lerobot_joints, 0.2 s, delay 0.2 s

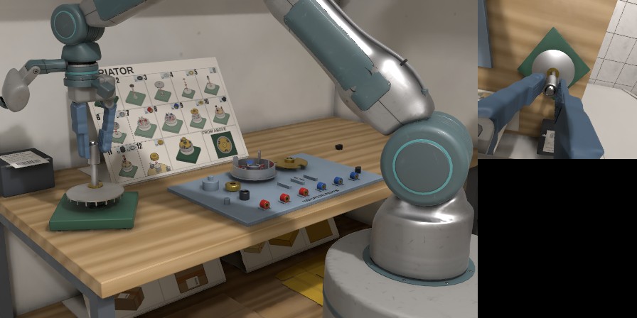R joints -23 39 74 0 67 31, 629 254 142, 0 0 -100, 14 99 0, 23. Torso joints 107. Base. Camera -404 795 460, 71 -65 -28, -68 -74 1
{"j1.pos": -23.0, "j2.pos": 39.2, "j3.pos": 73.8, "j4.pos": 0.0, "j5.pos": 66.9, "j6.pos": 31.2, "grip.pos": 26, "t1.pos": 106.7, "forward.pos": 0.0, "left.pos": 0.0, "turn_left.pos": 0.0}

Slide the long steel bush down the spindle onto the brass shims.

{"j1.pos": -23.0, "j2.pos": 41.3, "j3.pos": 76.9, "j4.pos": -0.1, "j5.pos": 61.6, "j6.pos": 31.2, "grip.pos": 18, "t1.pos": 106.7, "forward.pos": 0.0, "left.pos": 0.0, "turn_left.pos": 0.0}
